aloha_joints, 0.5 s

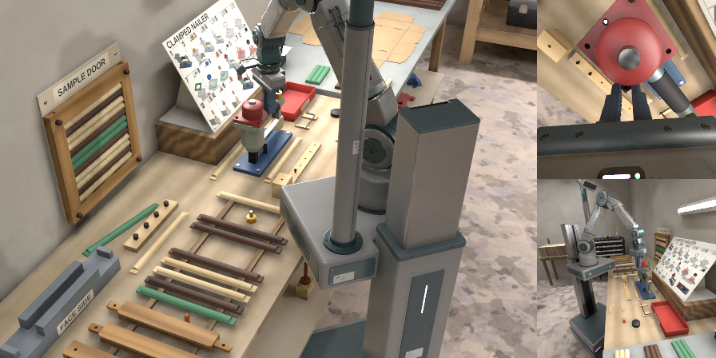R joints -39 28 -26 113 17 43 -99, 496 140 191, 0 0 -100, 98 20 0, 13. Torso joints 532. Base. Camera -1114 654 1179, 77 -24 -59, -31 -95 -1
[-0.684, 0.480, -0.460, 1.973, 0.300, 0.753, -1.721, 0.12, 0.532, 0.000, 0.000, 0.000]

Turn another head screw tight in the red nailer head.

[-0.636, 0.472, -0.398, 1.971, 0.256, 0.746, -1.953, 0.00, 0.533, 0.000, 0.000, 0.000]
